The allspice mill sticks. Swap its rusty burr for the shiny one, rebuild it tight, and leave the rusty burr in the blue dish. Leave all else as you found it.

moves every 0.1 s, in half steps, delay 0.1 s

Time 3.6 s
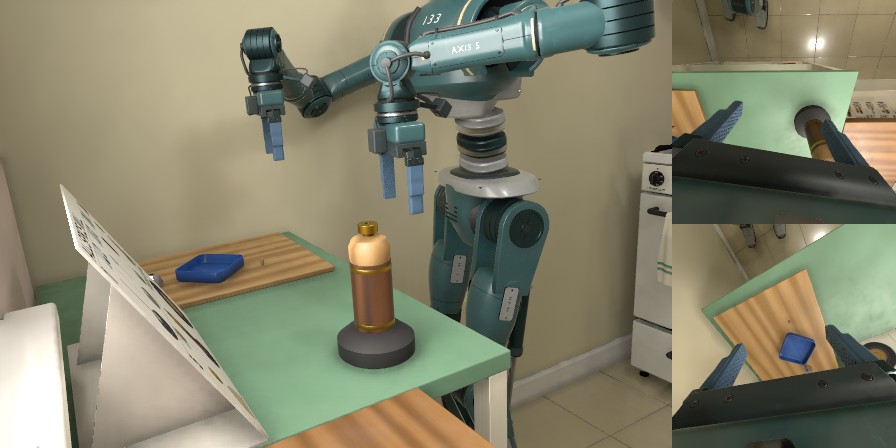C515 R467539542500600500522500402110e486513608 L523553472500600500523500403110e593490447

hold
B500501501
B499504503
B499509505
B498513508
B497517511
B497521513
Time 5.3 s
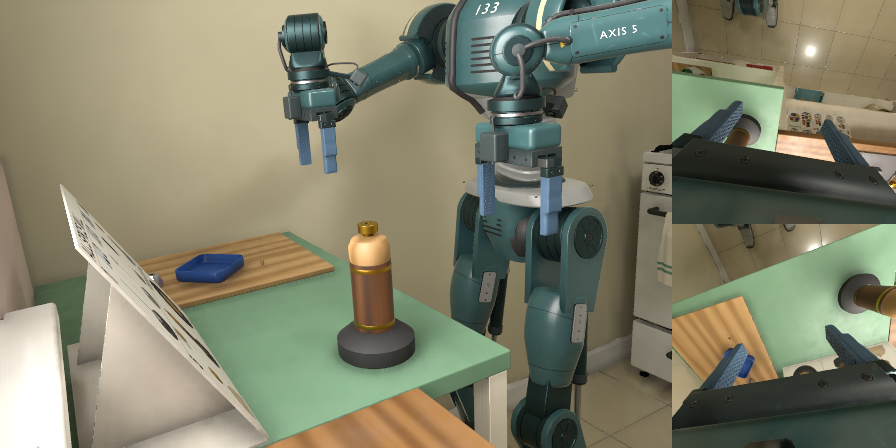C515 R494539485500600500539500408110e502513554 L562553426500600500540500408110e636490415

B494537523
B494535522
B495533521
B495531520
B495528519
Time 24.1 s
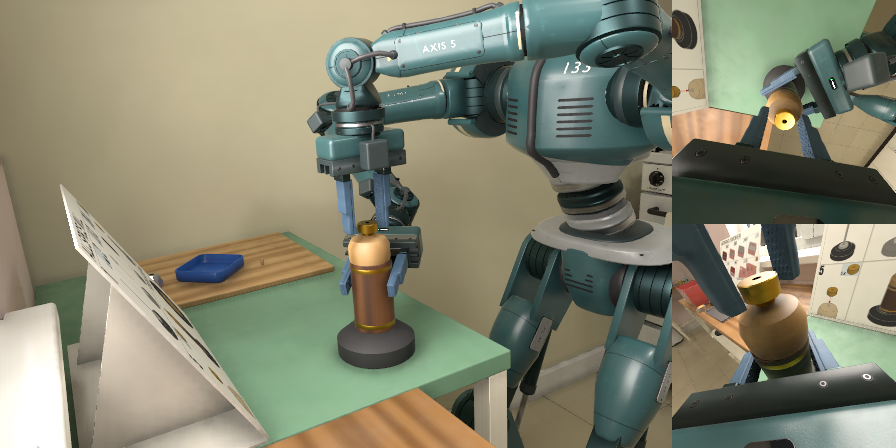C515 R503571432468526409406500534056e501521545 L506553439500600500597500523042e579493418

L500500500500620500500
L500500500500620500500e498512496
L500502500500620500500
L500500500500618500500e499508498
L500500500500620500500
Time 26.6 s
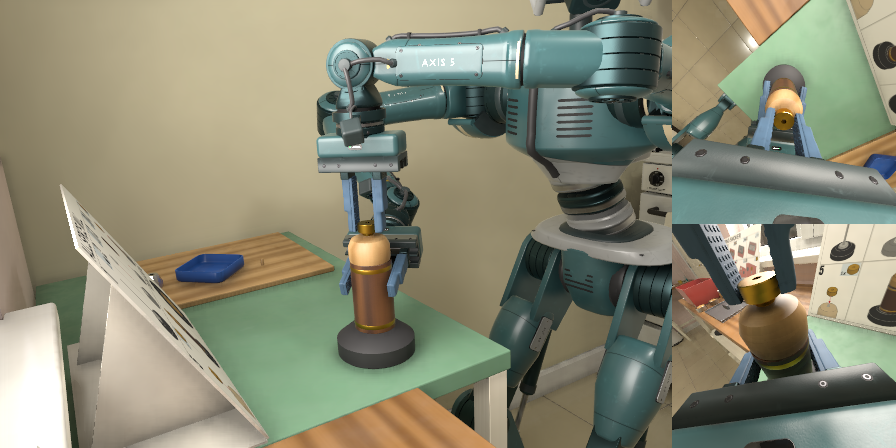C515 R503571432468526409406500534056e501521545 L506553439500600499400500507026e578501416

L498494501500378500500
L498494501500378500500
L498494501500380500500e498486505
L498494501502380499500
L496494502500380500500
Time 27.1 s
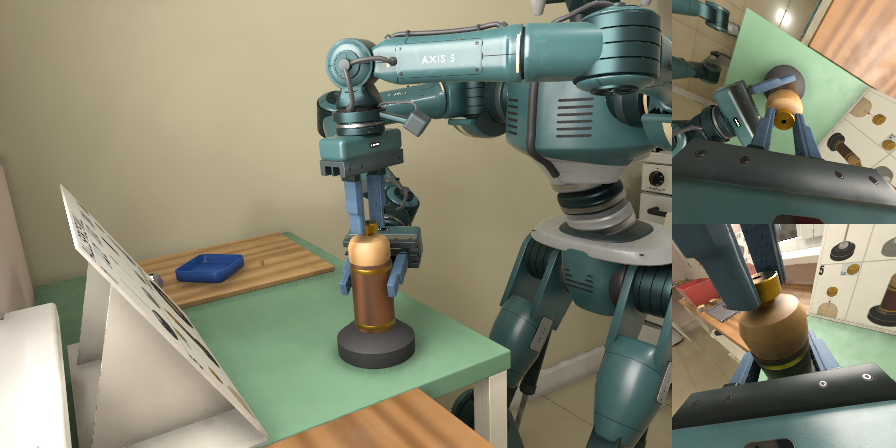C515 R503571432468526409406500534056e501521545 L507553439501600500442500419026e578499416

L496494502500380500500e501486506
L496494502500378500500
L496494500500378500500
L496494500501380502500e502484504
L496494500499380503500
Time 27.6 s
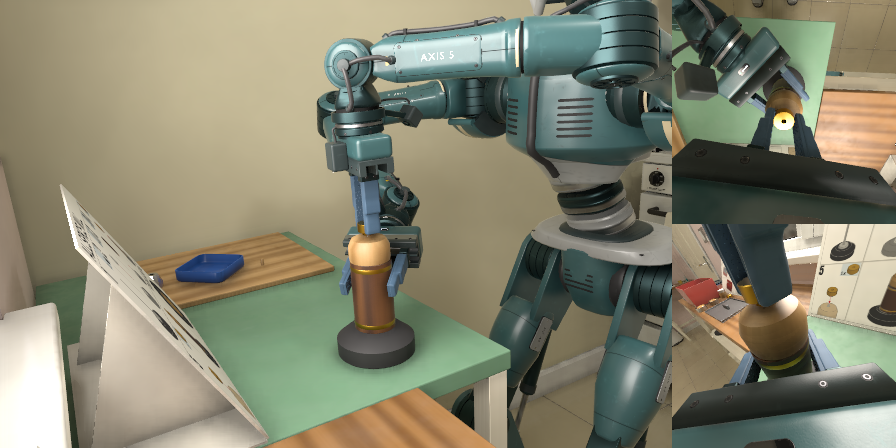C515 R503571432468526409406500534056e501521545 L507553439501600501547500412026e578497417

L496494500498378501500
L497494499498378501500e503482505
L497494499498380501500
L497494499500380500500
L497494499500380500500e502482508
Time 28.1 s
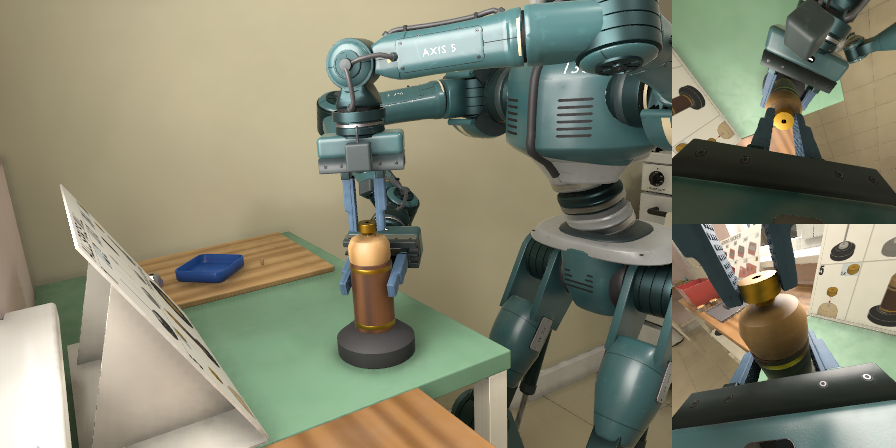C515 R503571432468526409406500534056e501521545 L506553439500600501599500516026e579494418

L497494499500380500500
L497494499499380498500
L497494499499386498500e500480513
L498494501500428500500
hold
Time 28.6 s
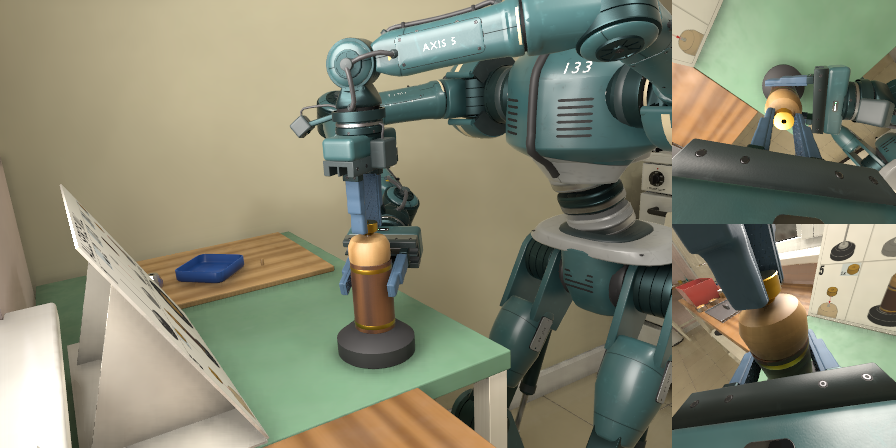C515 R503571432468526409406500534056e501521545 L506553439500600500551500586026e579489420

L500494500500496500500
hold
hold
L498494501500500500516
hold
hold
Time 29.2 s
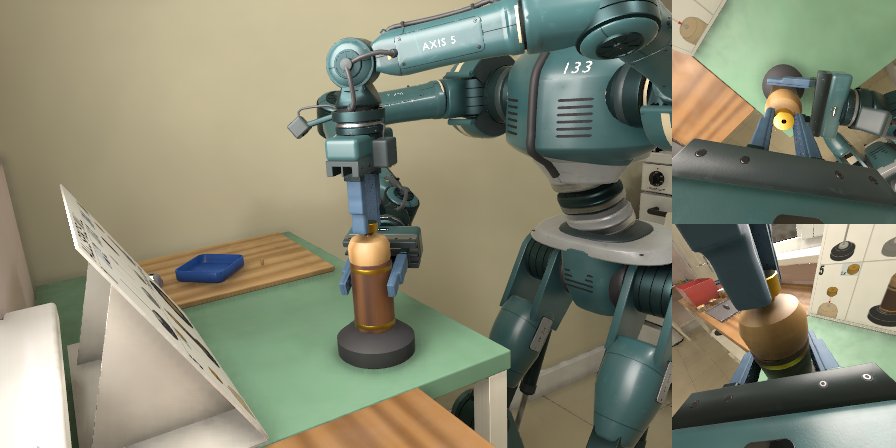C515 R503571432468526409406500533056e501521545 L506552439500600500551500586036e579489421

L502502499500500500500
L502502499500508500500
L502502499500550500500
L500504500500594500500
L500506500500614500500e498518492
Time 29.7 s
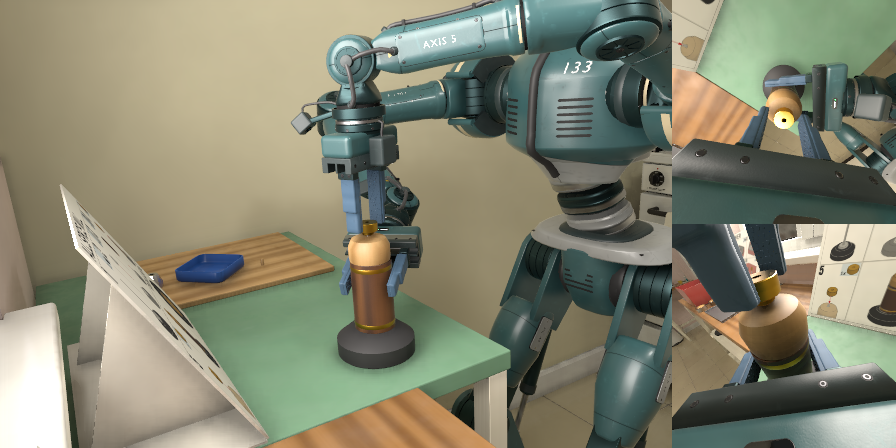C515 R503571432468526409406500534056e501521545 L506552439500600500585500553042e579491419

L500504500500618500500
L500502500500620500500e500512496
L500502500500620500500
L500500500501620502500
L500500500501620502500e499512494
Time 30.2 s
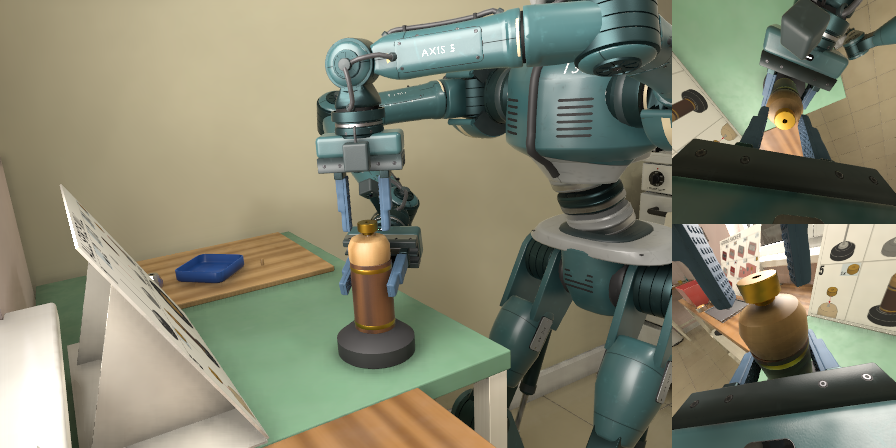C515 R503571432468526409406500534056e501521545 L506553439500600501585501447042e579495418

L502500499500620500500
L500500500500618500500e497508499
L500500500500620500500
L500500500500620500500
L500500500500620500500e498506501
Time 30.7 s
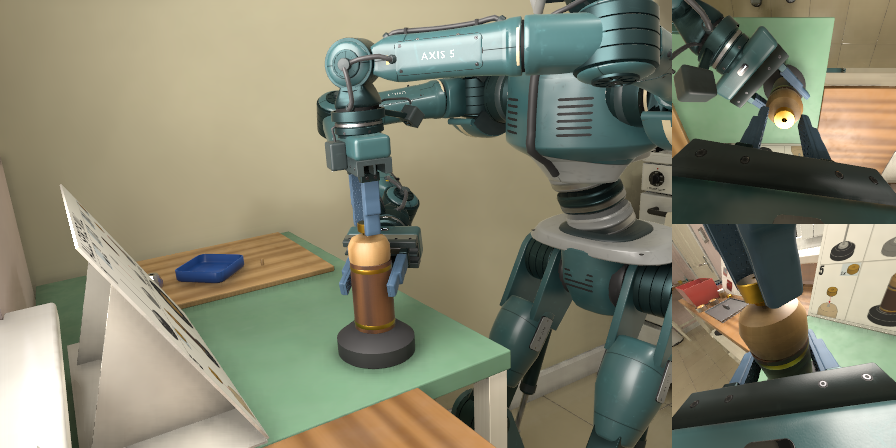C515 R503571432468526409406500534056e501521545 L506553439501600500489501401042e578498417

L499500498500620500500
L500500500500620500500
L500502500500620500500e501508497
L500500500501618502500
L500500500501618502500
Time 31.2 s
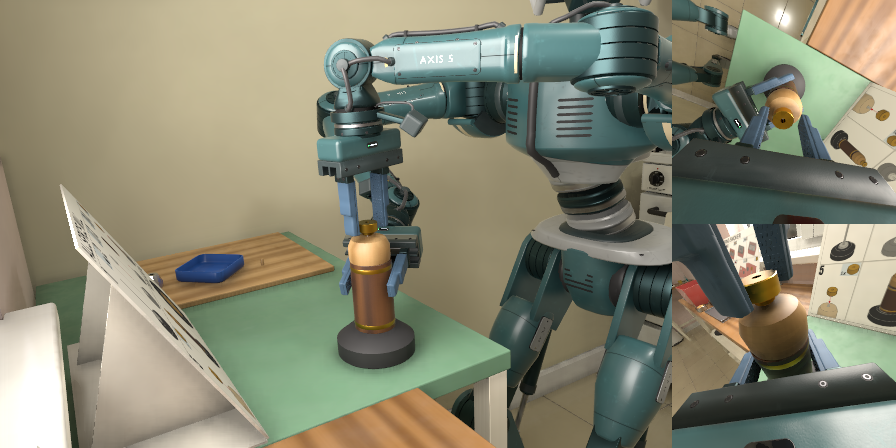C515 R503571432468526409406500534056e501521545 L506553439500600500406500467042e578500416

L500500500500620500500e500504500
L500500500500618500500
L500498500500620500500
L500500500500612500470
L500500500501568502500e501500497
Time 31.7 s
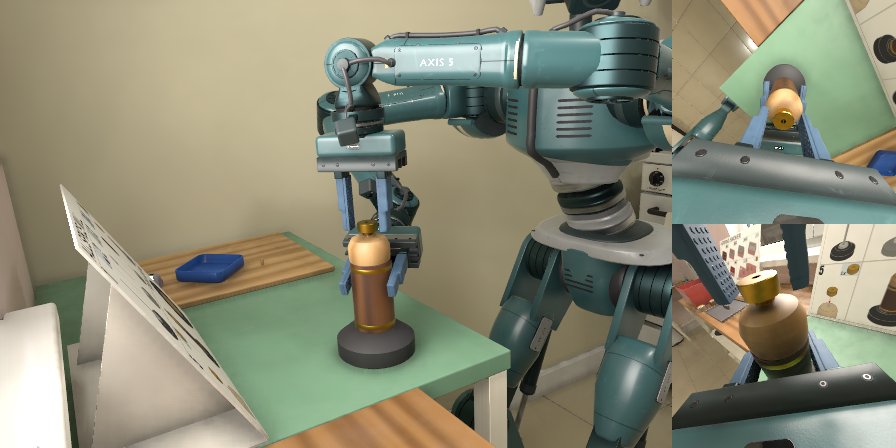C515 R503571432468526409406500534056e501521545 L506553439500600500424500565032e578503416

L500502500501524502500
hold
L498500501500492500500
L498498501500450500500
L498496501500406500500
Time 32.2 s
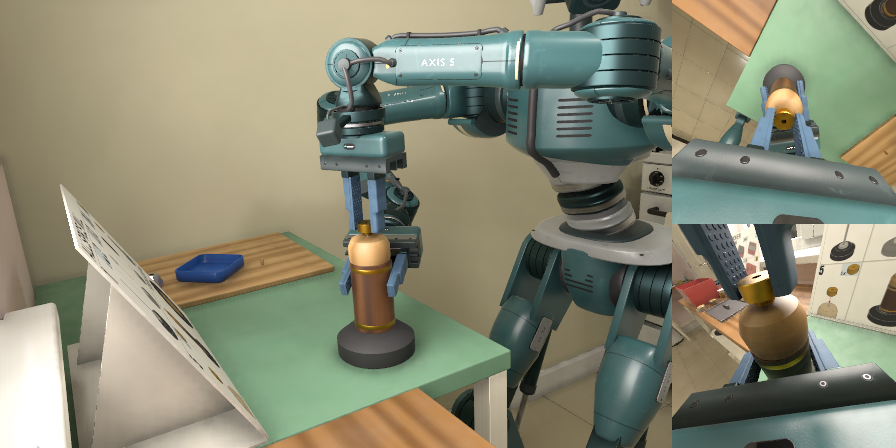C515 R503571432468526409406500534056e501521545 L506553439500600500418500557027e578503416

L498496501500384500500e500486504
L498494501500378500500
L498494501499378498500
L498494501499378498500
L498494501500378500500e500486504
